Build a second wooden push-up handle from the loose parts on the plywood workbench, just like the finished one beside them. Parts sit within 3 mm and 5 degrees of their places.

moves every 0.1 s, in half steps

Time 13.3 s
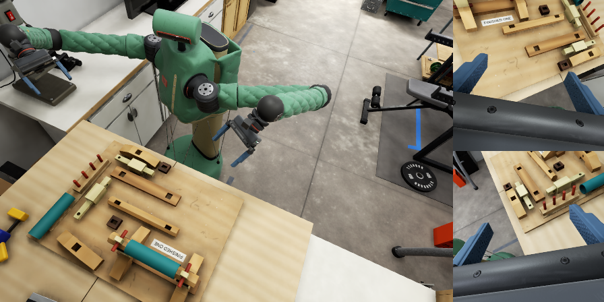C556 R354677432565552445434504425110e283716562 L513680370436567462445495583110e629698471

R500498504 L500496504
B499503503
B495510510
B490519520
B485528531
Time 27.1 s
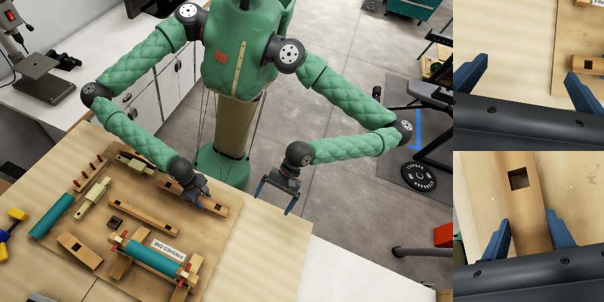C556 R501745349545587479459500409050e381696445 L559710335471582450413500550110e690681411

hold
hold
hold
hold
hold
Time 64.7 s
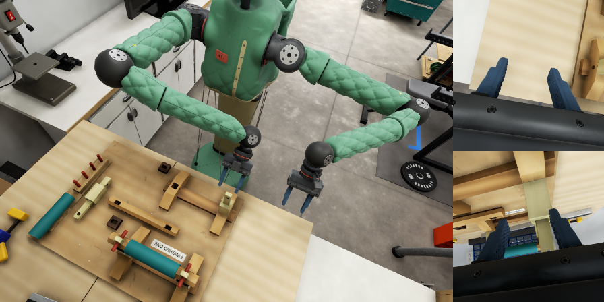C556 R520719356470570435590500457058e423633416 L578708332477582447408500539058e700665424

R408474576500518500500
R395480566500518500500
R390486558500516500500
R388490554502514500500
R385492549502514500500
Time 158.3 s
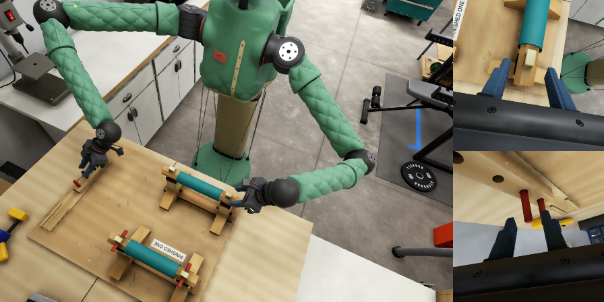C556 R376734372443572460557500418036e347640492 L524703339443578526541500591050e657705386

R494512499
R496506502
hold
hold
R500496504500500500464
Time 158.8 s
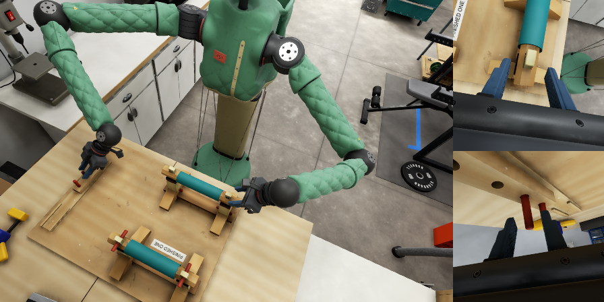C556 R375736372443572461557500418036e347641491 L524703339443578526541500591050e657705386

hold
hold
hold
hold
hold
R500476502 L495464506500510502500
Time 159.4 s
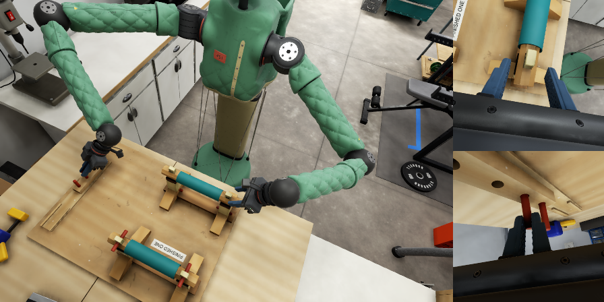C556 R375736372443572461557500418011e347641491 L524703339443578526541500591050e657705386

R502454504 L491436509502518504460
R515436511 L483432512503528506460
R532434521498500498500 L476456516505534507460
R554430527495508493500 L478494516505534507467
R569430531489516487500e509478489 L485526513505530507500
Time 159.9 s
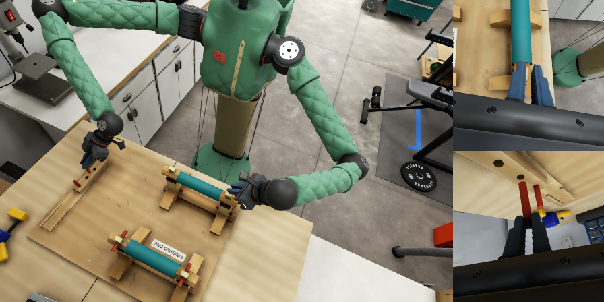C556 R381722375443572460555498417011e346635495 L520692341447574541561500579004e647705380

R577438531486524483500e510484483 L493544509504518504500
R576446527482526478500e510492481 L497542506
R572456523482528478500 L502528502
R572460521482528478500 L502516502500500500500
R575466519482528478500 L500506504
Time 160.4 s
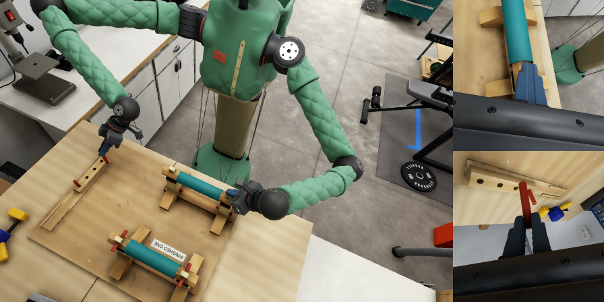C556 R400709381448576462533477408011e348632493 L519701342449572547568500574000e646709381

R577468517480528476500
R579470516482528476500e516502461
R585470514482528476500e520498456
R585472512482528478500e521502452
R587474512480528478500e523504450
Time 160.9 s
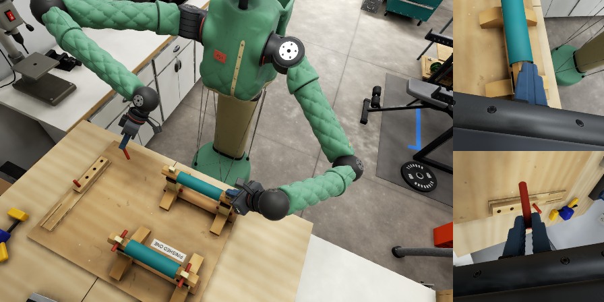C556 R421702385454580461503458410011e351631485 L519701342449572547568500574000e646709381

R587476512482528478500
R591478511480528476500
R592480509480528476500
R590482506482528478500
R592484507482528478500e538508433
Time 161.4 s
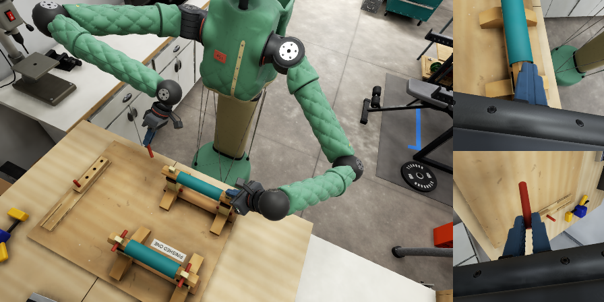C556 R445697387460582458471446421011e358633471 L519701342448572547568501574000e645709381

R592486505482528476500e540508436
R592486503480528476500
R588490502482528478500
R590490501480528478500
R591492499480528476500
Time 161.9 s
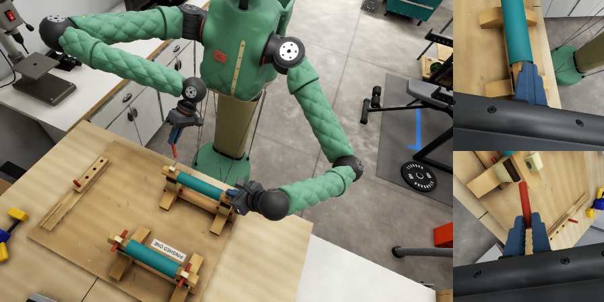C556 R468694386465582454442443441011e370635454 L519701342448572547568501573000e645709381

R587494498480528476500
R585494496480528478500e554522437
R583496494482526478500e558522439
R583498492482526478500e556528441
R579500489480528476500e559518445
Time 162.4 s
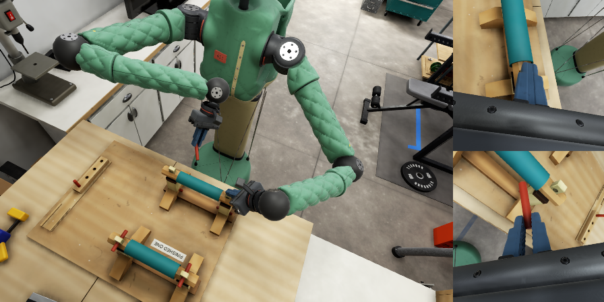C556 R490694385470580449420449467011e385640438 L519701342448572547568501573000e645709381

R575502489480530476500e565486452
R571502489482528478500e562488456
R570504487482528478500e558514455
R564506482480528476500e558520459
R560508482480528476500e555490467
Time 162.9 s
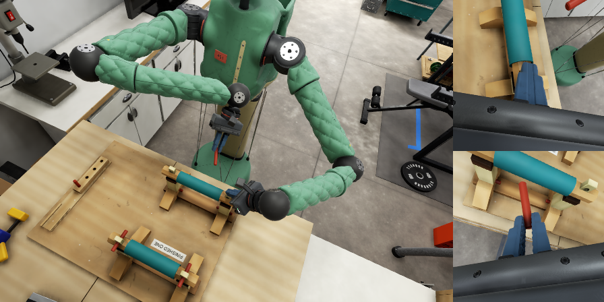C556 R509695380472577443407464497011e401639426 L519701342448572547568501574000e645709381

R556508479480526478500e555494469
R552508479480526478500e551520469
R548512476482528476500
R543512472480528476500e545538472
R539516468480528478500e546508476
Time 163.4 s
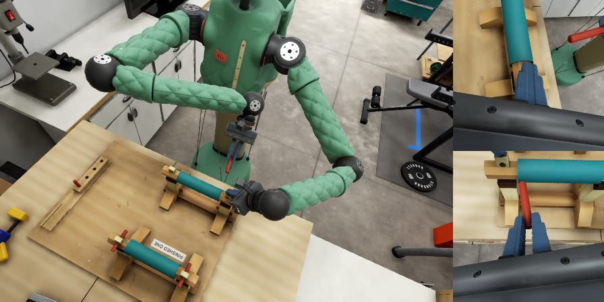C556 R523699373472573437404486526011e414642418 L519701342448572547568501574000e645709381

R534518463482526480500e544498480
R527528448485520485500e536518481
R518536439491512489500e526536484
R501534444
R492526461
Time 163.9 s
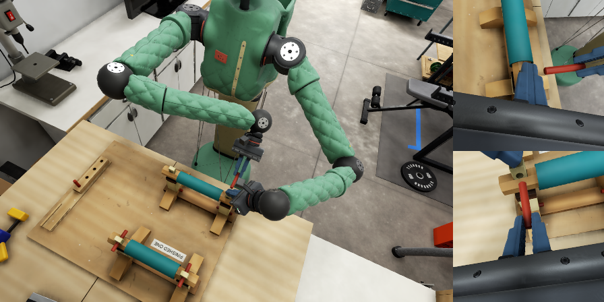C556 R529706360471569434409500541011e422645414 L519701342448571547568501574000e645709380

R490514481
hold
hold
hold
hold
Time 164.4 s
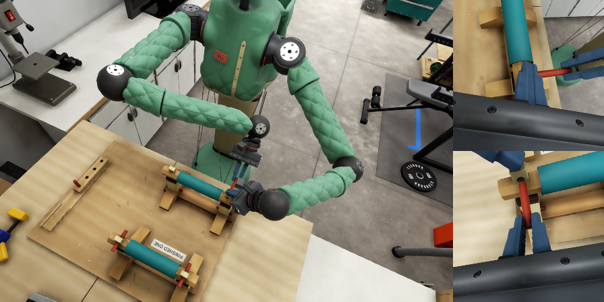C556 R528709357471569434409500541011e422646415 L519701342448572547568501574000e645709380

hold
hold
R500496504
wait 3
R496496498
R495496493
R493496491
R495496493
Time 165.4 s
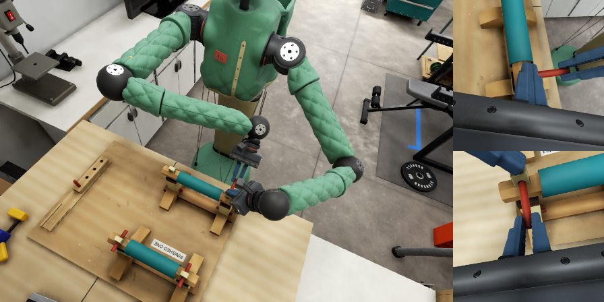C556 R527708355471569434409500541011e421646415 L519701342448572547568501574000e645709380

R495498493
R495498493
hold
hold
hold
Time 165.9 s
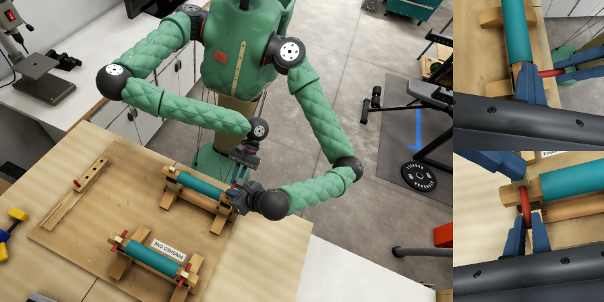C556 R526708354471569434409500541011e421646415 L519701342448572547568500574000e645709380

R493496491
R488496479
R485498470
R485498472
R488496481
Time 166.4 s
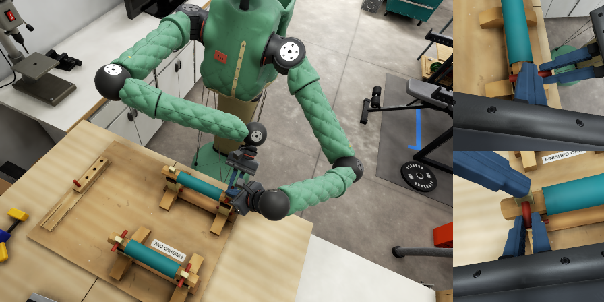C556 R523708347471569434409500541011e420647415 L519701342448572547568500574000e645709380

R491496489
hold
R498498500500500500510
hold
hold
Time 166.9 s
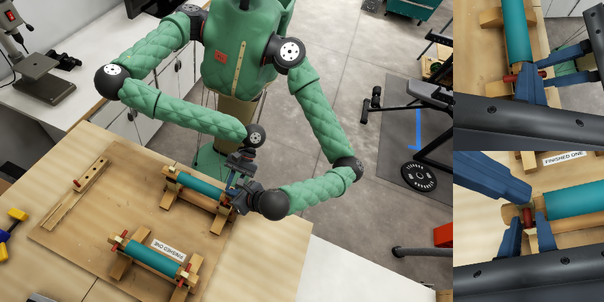C556 R523708346471570434409500540021e419647416 L519701342448572547568500574000e645709380

hold
R499494508 L498504504
R508482527e504494498 L498492504
R510468545500498502500e504480500 L498478504
R490452543507490507500 L500470504
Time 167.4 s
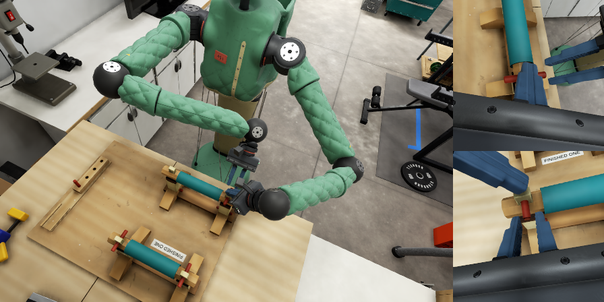C556 R524705351471569434408499539021e419644416 L519699342449572547568500574000e645709380

R459444528517482514500 L499470506
R440450514523476516500 L497480506
R439464510524474518500
R437474508524474518500
R433476508524472518515
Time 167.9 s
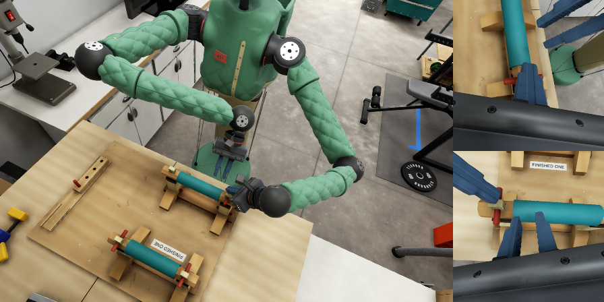C556 R509695354473578443404479516021e407633424 L519696342449572547568500574000e644707379

R425478507524472518500e448474537
R419478508524474518500
R415482510524474518500
R409484511524474518500
R405488511522474518500
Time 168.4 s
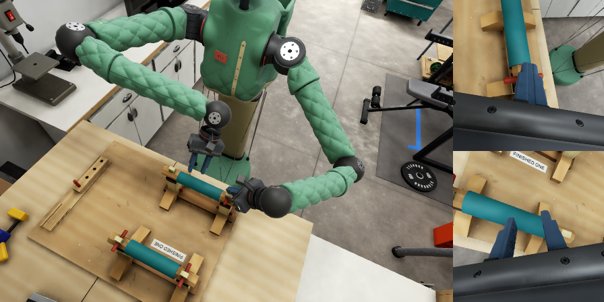C556 R488691356472584454408463487036e392626435 L519696342449572547568500574000e644707379

R401490511524474520500
R397494510524472520500e454490544
R399494510524472518500
R395496510524474518500
R394500512524474518500
